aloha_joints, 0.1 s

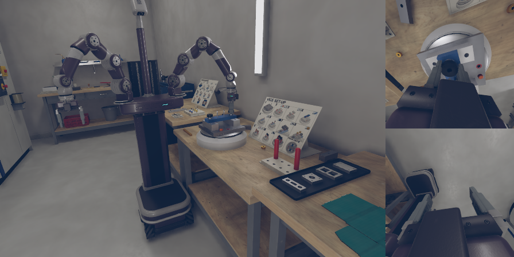R joints 54 16 19 107 0 38 -54, 270 -479 254, 0 0 -100, 0 -100 0, 94. L joints 46 32 12 104 0 32 16, 331 472 199, -1 0 -100, 88 -47 0, 38. Torso joints 726. Base. Camera 1553 -272 537, -89 34 -30, 37 93 -6
[0.810, 0.556, 0.217, 1.808, -0.003, 0.567, 0.277, 0.41, 0.949, 0.281, 0.338, 1.863, 0.000, 0.661, -0.949, 1.00, 0.726, 0.000, 0.000, 0.000]

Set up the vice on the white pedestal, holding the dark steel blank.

[0.814, 0.550, 0.226, 1.806, 0.004, 0.567, -0.256, 0.00, 0.949, 0.280, 0.339, 1.864, 0.001, 0.661, -0.950, 1.00, 0.726, 0.000, 0.000, 0.000]
